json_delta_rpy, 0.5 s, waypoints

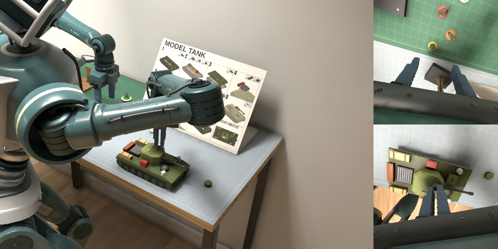R 366 -81 116, 0 0 -100, 84 -54 0, 7. L 317 258 93, -1 0 -100, 84 54 -1, 64. Base. Camera -118 -1010 888, 44 71 -56, 87 -48 7

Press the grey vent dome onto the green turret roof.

{"right": {"position": {"x": 0.5, "y": 0.2, "z": -10.9}, "rotation": {"roll": 0.0, "pitch": 0.4, "yaw": 0.0}, "grip": 0.00}, "left": {"position": {"x": 0.2, "y": -1.0, "z": 0.5}}, "base": {"forward": -0.5, "left": 0.2, "turn_left": 0.0}}
